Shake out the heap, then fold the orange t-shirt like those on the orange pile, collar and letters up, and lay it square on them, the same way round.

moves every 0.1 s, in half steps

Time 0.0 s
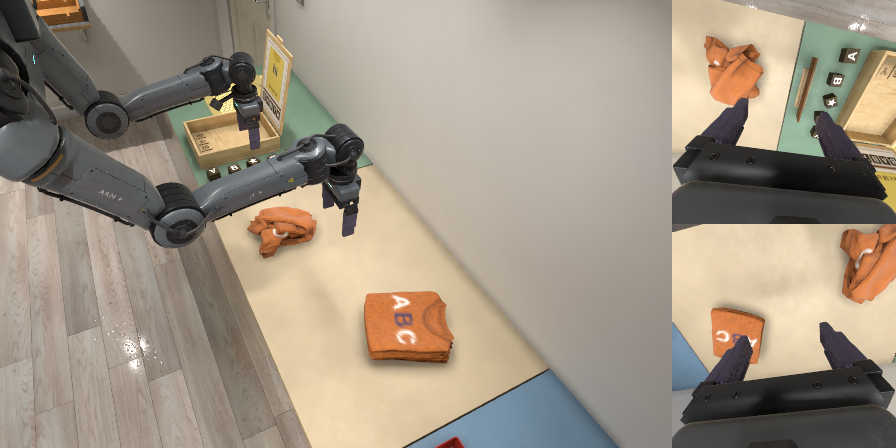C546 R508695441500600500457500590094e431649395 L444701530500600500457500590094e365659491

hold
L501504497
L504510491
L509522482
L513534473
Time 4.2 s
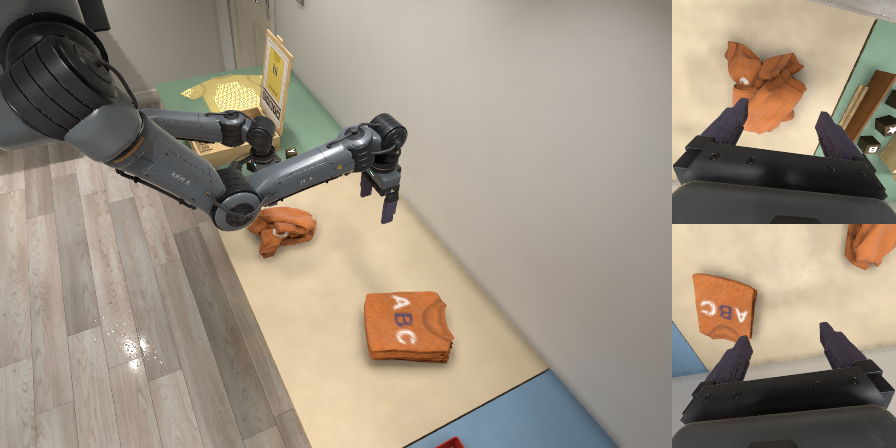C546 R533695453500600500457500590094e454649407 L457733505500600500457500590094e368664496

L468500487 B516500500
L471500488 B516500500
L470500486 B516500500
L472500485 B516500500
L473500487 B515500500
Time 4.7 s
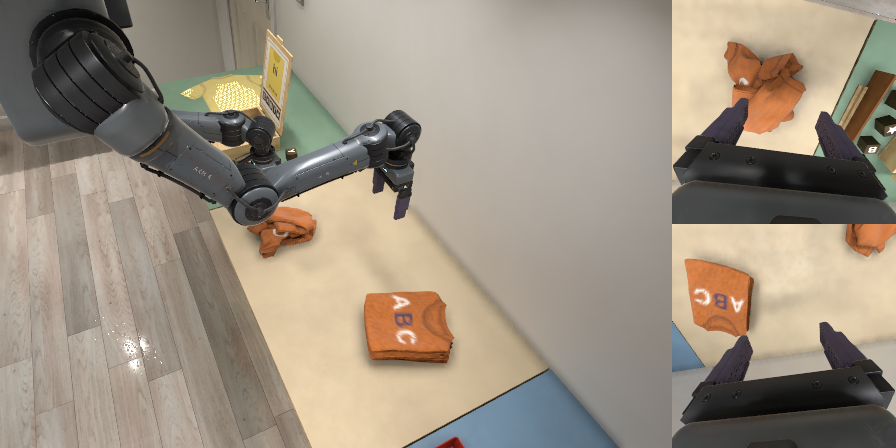C546 R541695457500600500457500590094e462649410 L457733505500600500457500590094e368665498

L475502486 B514500500
L476502488 B514500500
L477500490 B513500500
L479500491 B512500500
L478500489 B512500500
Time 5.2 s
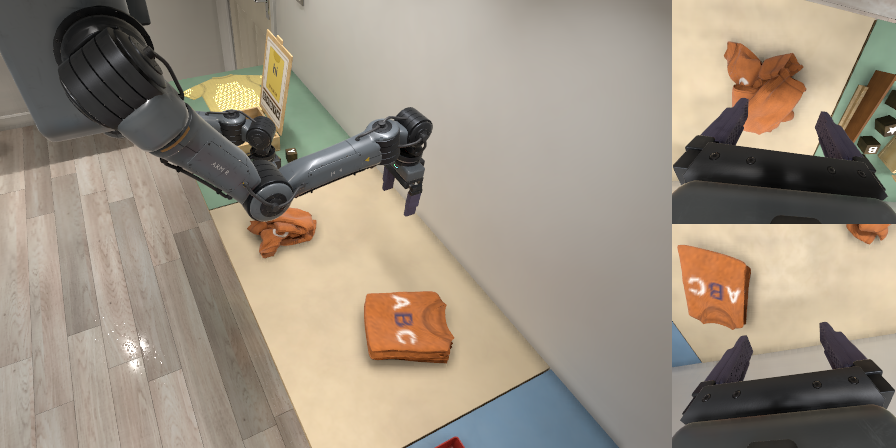C546 R547695460500600500457500590094e469649414 L457733505500600500457500590094e368665501

L481500490 B511500500
L483500493 B510500500
L483500493 B508500500
L486500494 B507500500
L488500495 B506500500
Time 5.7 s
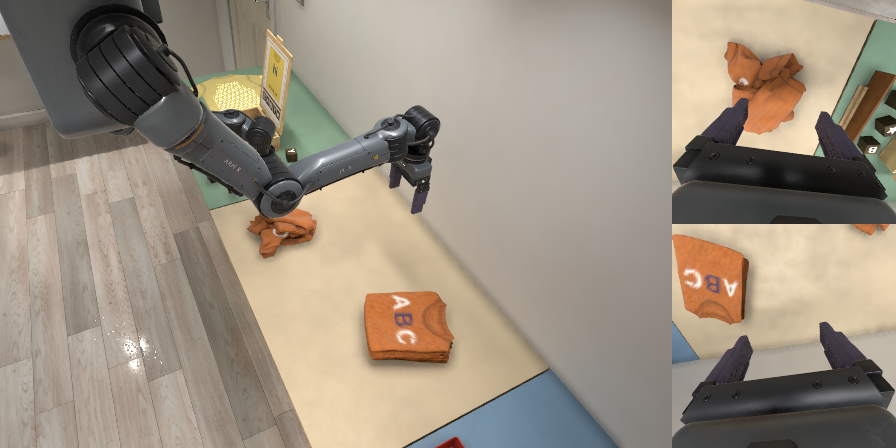C546 R552695462500600500457500590094e474649416 L457733505500600500457500590094e368664503

L491500496 B505500500
L494500497 B504500500
B503500500
L497500499
hold
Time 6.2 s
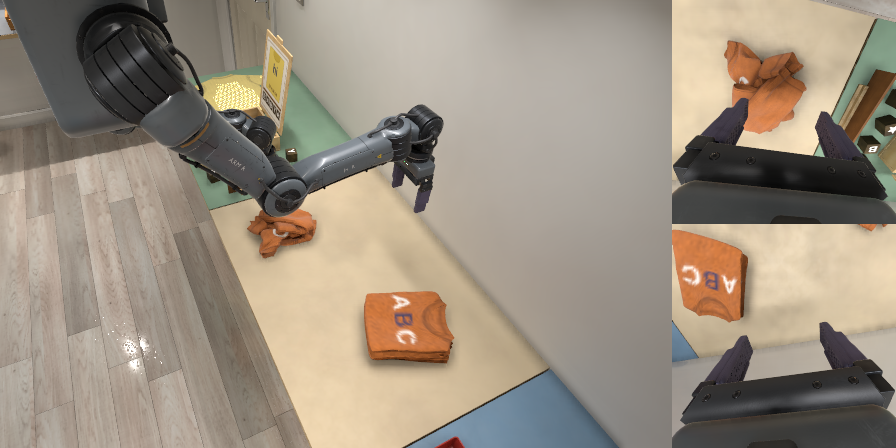C546 R553695463500600500457500590094e476649417 L457733505500600500457500590094e368664503

hold
hold
L504502495503500501500
L508506489506500503492
L513510482512500505500
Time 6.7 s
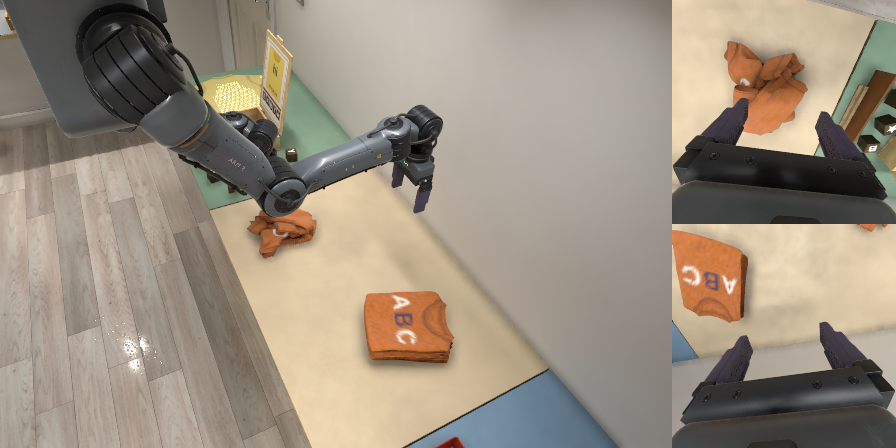C546 R553695463500600500457500590094e476649417 L458734503498600504457496590094e369664506

L519514472515500508483
L523518466519500510500
L527520461523500510483
L527520461524500512500
L527520461524500512492
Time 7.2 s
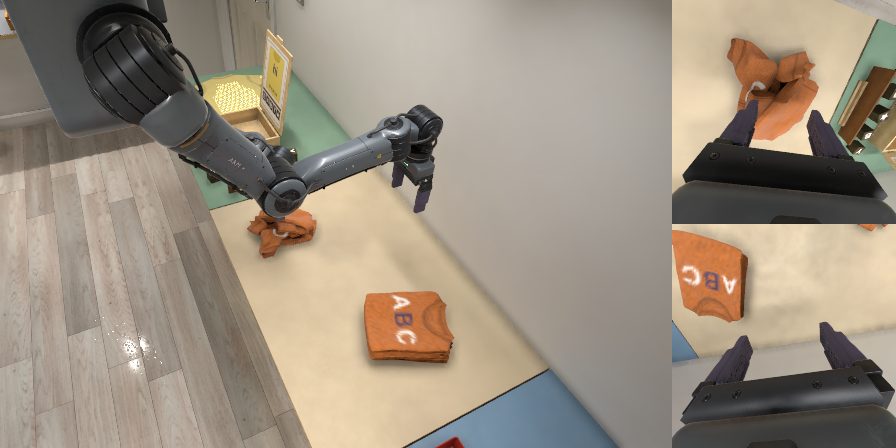C546 R553695463500600500457500590094e476649417 L465739493488596524458473587063e388664514

L528520458523500510500
L528518458523500510493
L525516462522500511500
L522512468518500509500
L515508476512500505500
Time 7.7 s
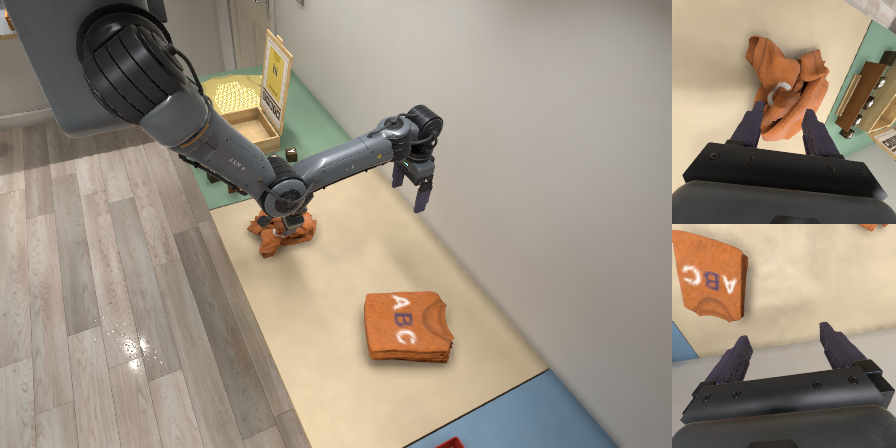C546 R553695463500600500457500590094e476649417 L471744484479588543462452579054e411659504

L509506486506500503500
hold
L499500498500500500497
L499500498500500500497
hold
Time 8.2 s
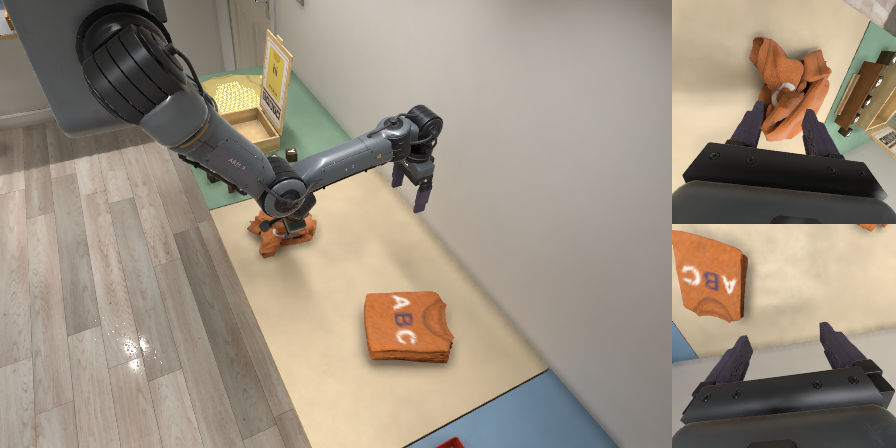C546 R553695463500600500457500590094e476649417 L472744482478587545462450578051e414657500

hold
hold
hold
L499504503
L497510506500500500497
L493520513
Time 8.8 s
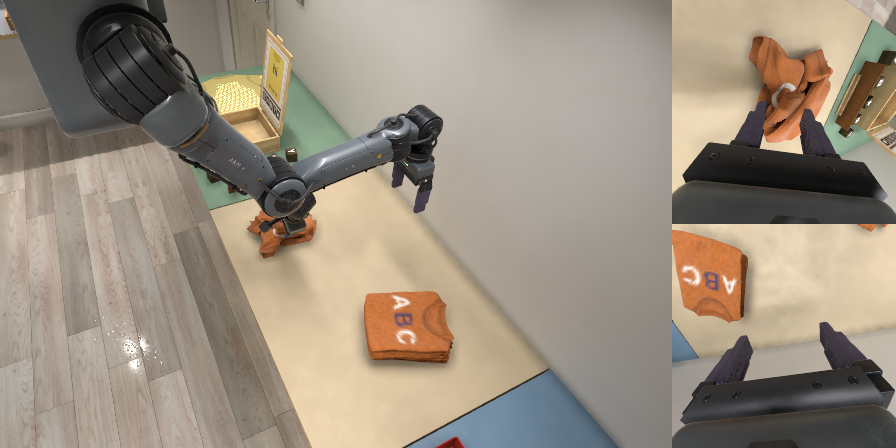C546 R553695463500600500457500590094e476649417 L472746483478587545462450578048e414657500

L492528515500500500497
L493532517
L492530515
L495522512
L497514506
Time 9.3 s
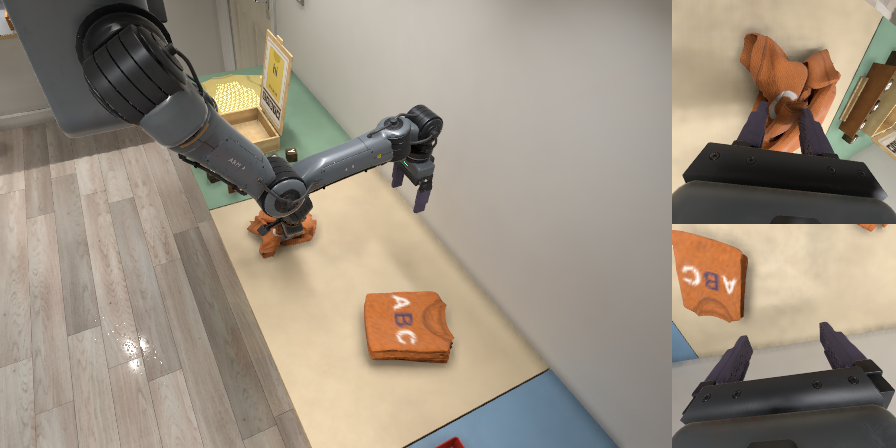C546 R553695463500600500457500590094e476649417 L470753487478586545462450578045e415657500

L499506503
hold
L500500500500500500488
L500500500
hold
hold
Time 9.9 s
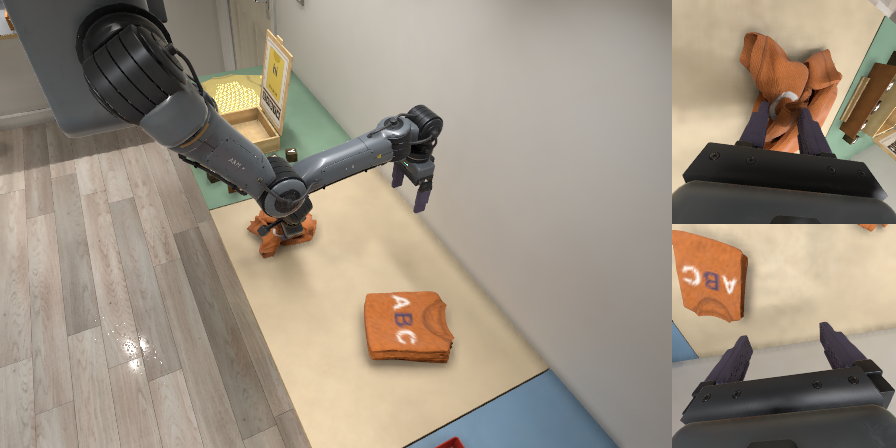C546 R553695463500600500457500590094e476649417 L470754487478587545462450578034e415657500

hold
hold
L500500500500500500490
L500500500500500500490
L500500500500500500494
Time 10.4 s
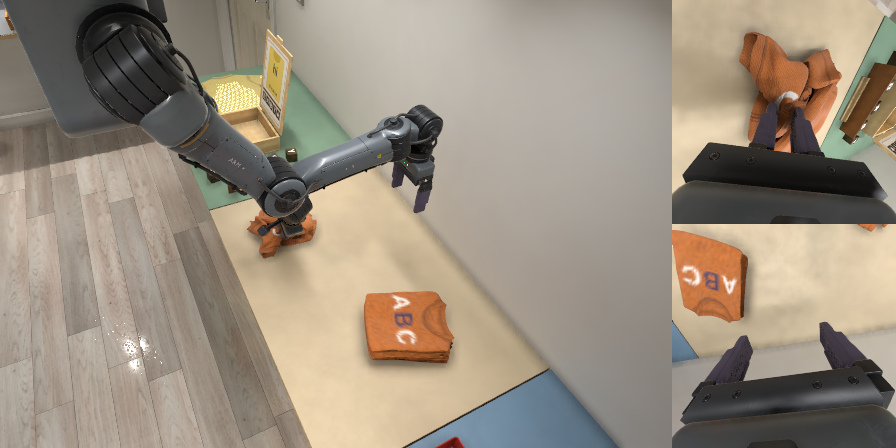C546 R553695463500600500457500590094e476649417 L470754487478587545462450578018e415657500

hold
hold
hold
L500500500500500500492
L500500500500500500492
L500500500500500500495
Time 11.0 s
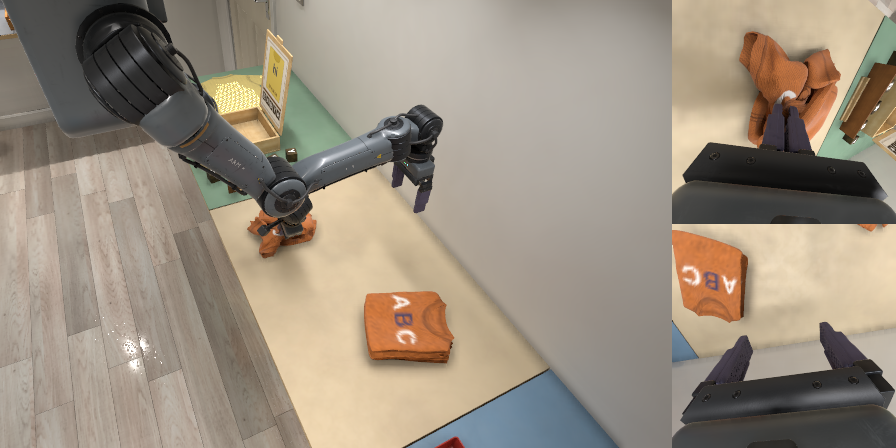C546 R553695463500600500457500590094e476649417 L470754487478587545462450578005e415657500

hold
hold
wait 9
Le508496507
hold
Le512496505
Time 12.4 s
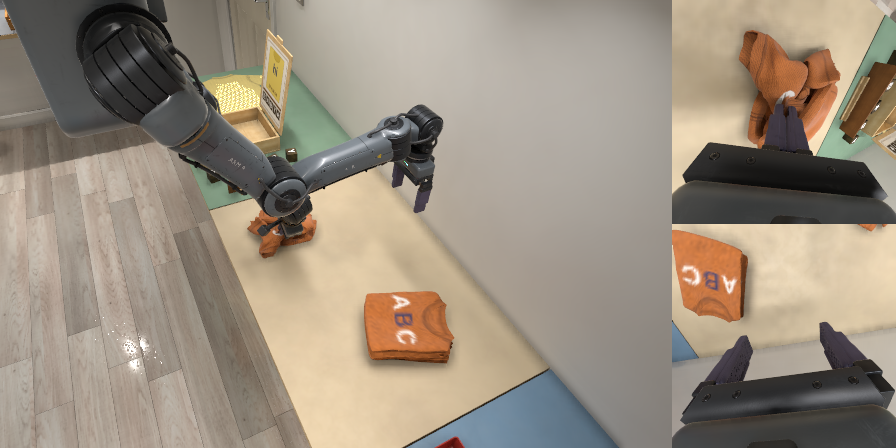C546 R553695463500600500457500590094e476649417 L470754488479587545462450578005e416657501

hold
hold
hold
Re504494507
hold
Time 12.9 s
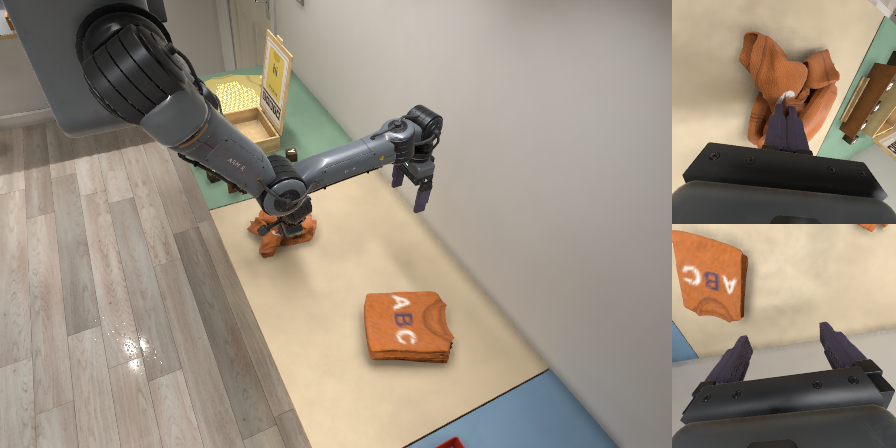C546 R553695463500600500457500590094e476649417 L470754488478587545462450578005e417656501

Re509492509
Re514490509
Re514488509
Re515486508
Re517486507
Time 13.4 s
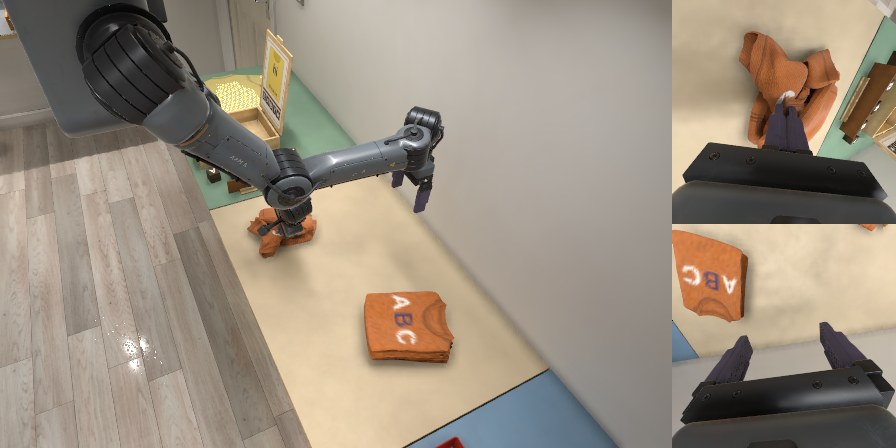C546 R553695463500600500457500590094e479646419 L470754488478587545462450578005e417656501

Re519484506
Re520484503 L500498500
R499500498502498499500 L502492499499502498500
R497500495503496496500 L504484500498502496500
R493502490503492494500 L506470499496504493500
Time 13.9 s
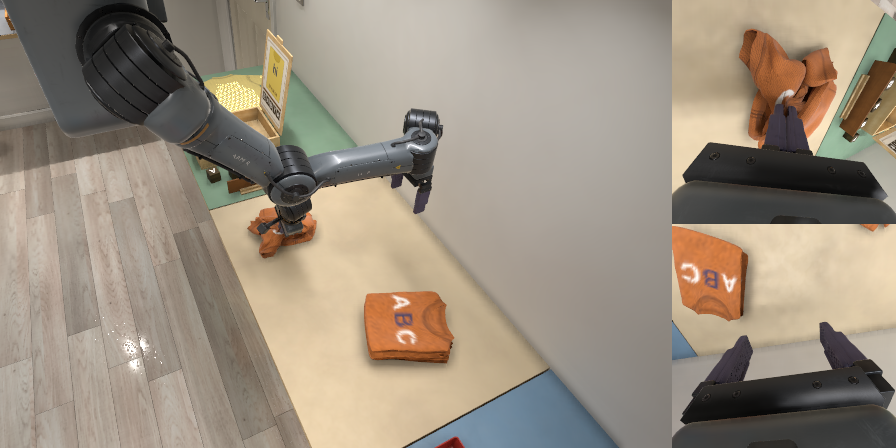C546 R553695462502600502455500589094e481644420 L471751487481588544462452579005e415657503

R494500488505490493500 L511454499494506489500
R491500482506488490500 L514442502493506486500
R490500481509484486500 L518434504492508484500
R486500482509484486500 L518432504492508484500
R486500482509484486500 L520432503492508484500
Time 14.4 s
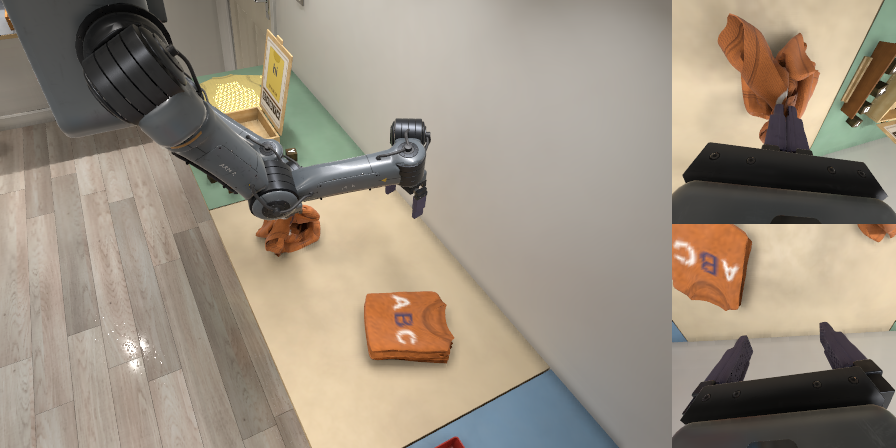C546 R550695457513599510443499582094e473651416 L475734488497592538462464585005e405660514

R487500484509484486500 L522432504492510484500
R484500483508486489500 L523432506492510484500
R484498486510484488500 L524432508495508482500
R481500490512484489500 L525434509497508481500
R480502488513484491500 L526434511499508480500
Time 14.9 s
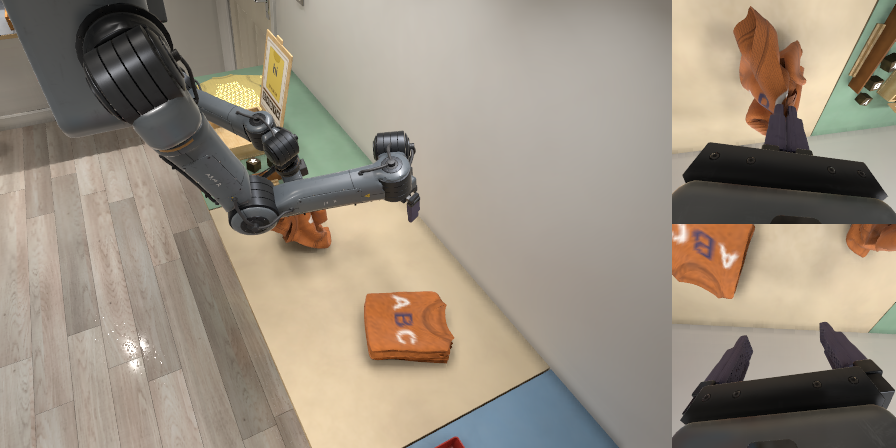C546 R545695453522595522431499572094e464657411 L481715490516593532464475590005e400660523

R479500491515482490500 L529434516499508480500
R478502489515482490500 L533434519499510480500
R477502487515482490500 L535434520499510480500
R477502490515484490500 L533434521499510480500
R477504490515484490500 L534434523498508479500
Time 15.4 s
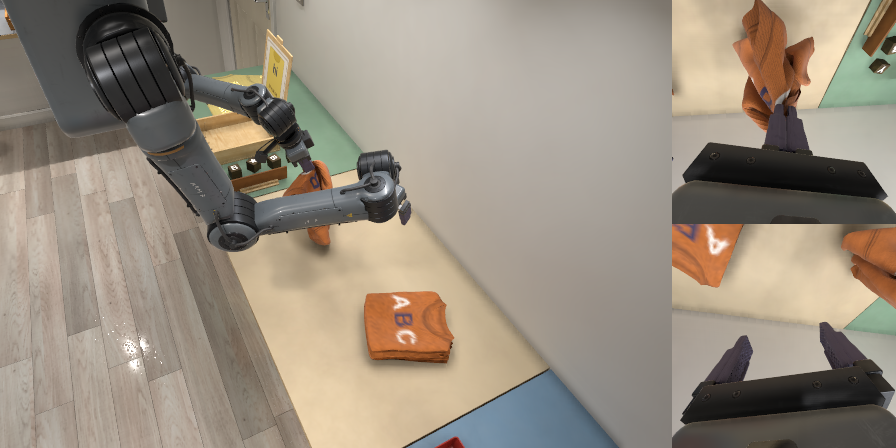C546 R539695450526588539420497560094e455661404 L490696495536589529468482593005e399657531

R477504490515482490500e475512452 L535434524498508479500
R478502489515482490500e479510443 L535434524501510479500
R478504489513484491500e477506440 L533434524501510479500
R477504491516484492500e477502438 L531434525498508479500
R476504492516482492500e477500440 L527436522498508479500
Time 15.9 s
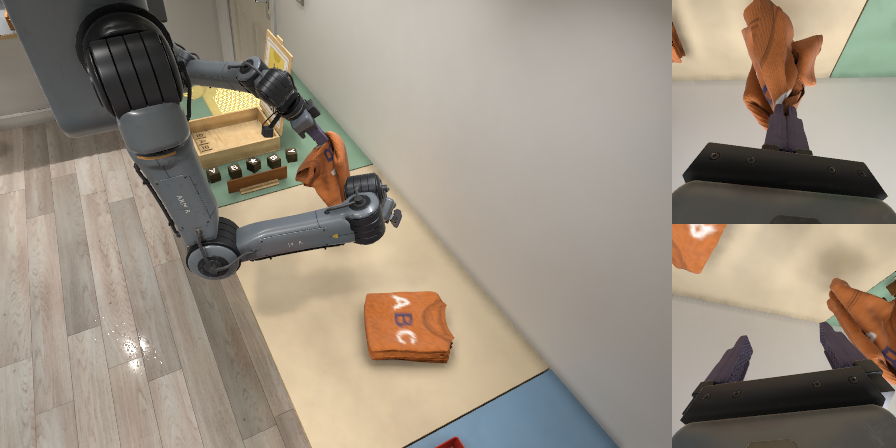C546 R533696448526579555411497545094e448663388 L499678502555580524473489596005e399654540

R477504491515482490500e479500443 L525436521499510480500
R481502494515484490500e480498445 L522434520499510480500
R481502494515484490500e486494447 L519436515498510479500
R482502496516484492500e490490451 L518436513499514480500
R483502498516486496500e496490453 L514436513498518483500e476516481
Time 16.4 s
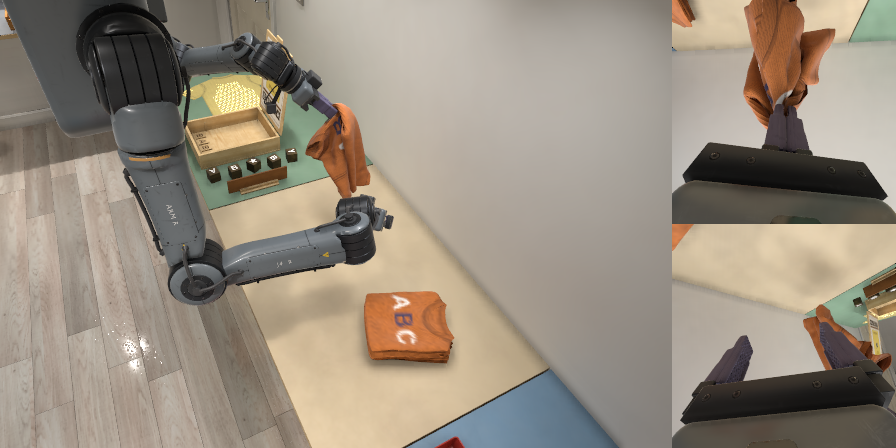C546 R527697446522568570405500530094e444662373 L505660507571569516483495598005e397652545

R481504499517488498500e499488455 L511438508495520482500e475530452
R480504501517488498500e500490462 L513436511495520482500e483538428
R480502501517486498500e497492477 L511436512496520484500e497540400
R481502503516486496500e497496490 L510436511498520483500e523526402
R482504505517488498500e497498495 L509438513498520483500e544510425
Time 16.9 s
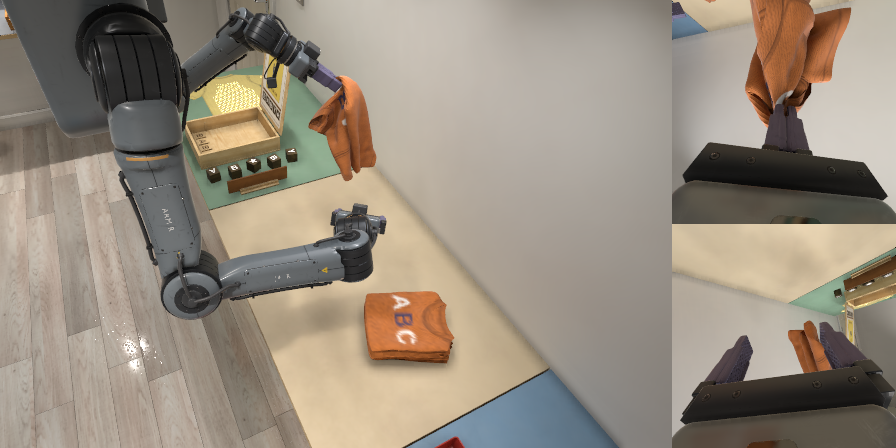C546 R522698447514556582402498518094e443660365 L508643509583556498503499600005e395661524

R481504507517488498500e502496486 L506440512498520483500e549494481
R481502507516488496500e509490477 L505440509497520486500e537478549
R482502509514488497500e510492484 L505440509497522486500e519468589
R482502509515486499500e510498497 L503440510496522484500e502464598
R482504509517486498500e511500503 L500442509496522484500e492464592
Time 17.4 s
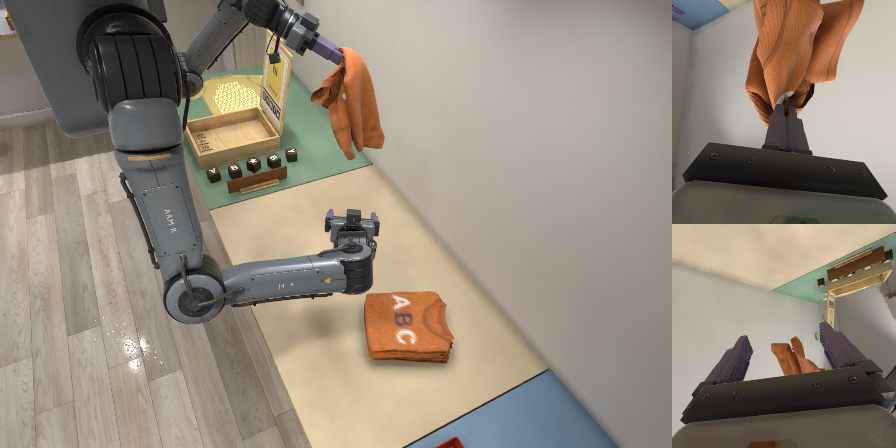C546 R517699449505542590400499506094e445658362 L509626512588543480522500598005e402655535

R483504511514488497500e511498499 L499446507497520486500e489466574
R487502509512490498500e512494494 L498454505496516488500e487470557
R492502506509494500500e513494491 L499468503497512490500e487478540
R497502504504496500500e511496490 L501480502499508494500e489486526
R498500501e505498493 L500490500e495494512
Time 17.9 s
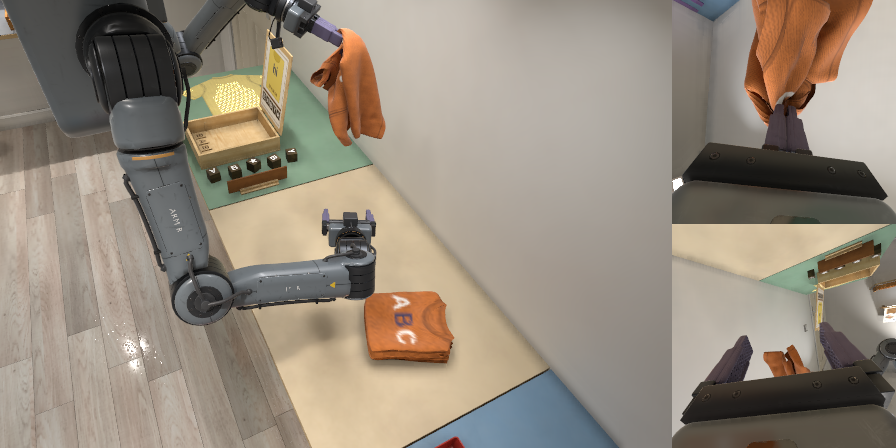C546 R514699451499534594400500499094e448657360 L509617513589535469533500594005e400648550

L500496500499500498500e496500502
hold
hold
hold
hold
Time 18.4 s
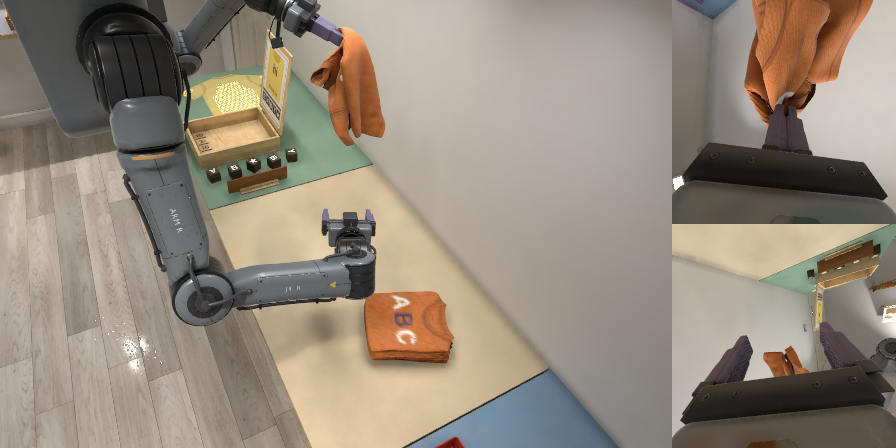C546 R514699451499534594400500499094e449657360 L508616513589534469533500594005e399647550

hold
hold
hold
hold
hold
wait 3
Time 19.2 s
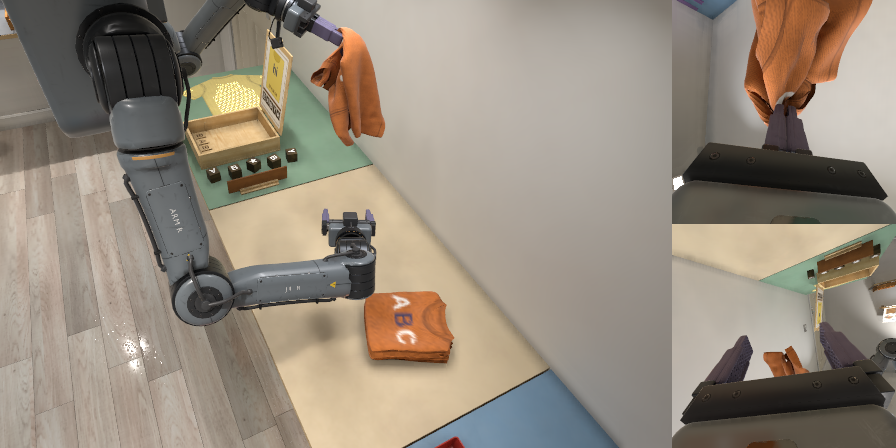C546 R514699451499534594400500499094e449657360 L508617513589534469533500594005e399648550

hold
hold
hold
hold
L503626501507500521500
L501732502514500540500
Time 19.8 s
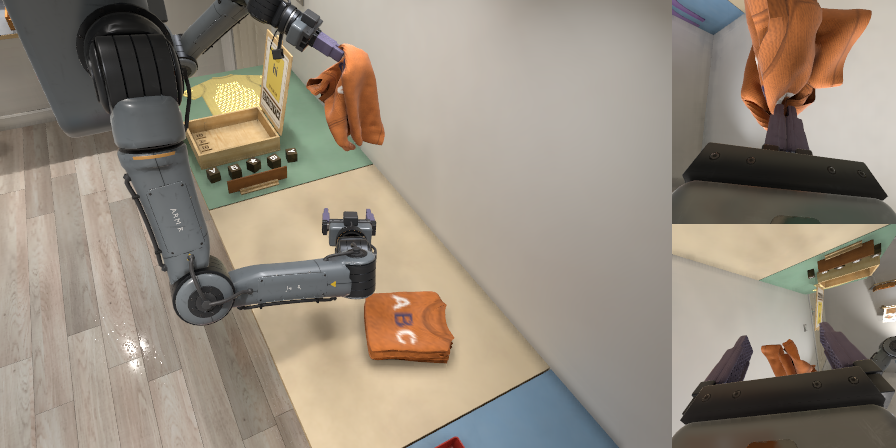C546 R514699451499534594400500499094e449657360 L509635513584545470533500594005e397649549

L494674497510500528500
L497540499504500507500
L502382504494500480500
L500304500488500468500e555470532
L500464500497502495500e515496503
